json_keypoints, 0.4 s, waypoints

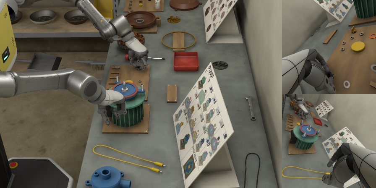R 576 -326 226, 0 0 -100, 71 70 0, 13, tips 15 30 134, 16 71 135, 7 47 81, -11 43 72. L 620 327 9, 0 0 -100, -86 51 0, 7, tips 17 -34 122, 18 -68 124, 7 -47 73, -11 -43 65. Base. Camera 782 -1569 1246, -7 80 -59, 100 5 -4
{"right": {"points": [575.9, -325.6, 345.7, 564.4, -337.2, 225.6, 588.2, -313.9, 225.7], "thumb": [15.1, 29.6, 134.3], "index": [16.1, 71.5, 135.1], "middle": [6.8, 46.8, 80.7], "ring": [-11.0, 43.2, 71.5]}, "left": {"points": [620.4, 327.2, 129.2, 608.4, 334.0, 9.2, 632.0, 319.9, 9.2], "thumb": [16.9, -34.0, 122.2], "index": [18.5, -67.8, 123.6], "middle": [6.7, -47.4, 73.4], "ring": [-10.7, -43.4, 65.1]}, "base": [0.0, 0.0, 0.000]}

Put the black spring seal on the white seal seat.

{"right": {"points": [575.9, -325.6, 345.7, 564.5, -337.0, 225.6, 588.0, -314.0, 225.7], "thumb": [15.4, 30.1, 134.4], "index": [15.9, 71.6, 135.1], "middle": [6.9, 46.8, 80.0], "ring": [-11.0, 43.2, 71.6]}, "left": {"points": [619.3, 327.8, 142.8, 611.5, 332.0, 22.7, 628.7, 321.8, 22.9], "thumb": [16.9, -39.3, 120.6], "index": [19.3, -63.1, 121.8], "middle": [6.7, -48.0, 68.5], "ring": [-10.7, -45.0, 61.1]}, "base": [0.0, 0.1, 0.000]}
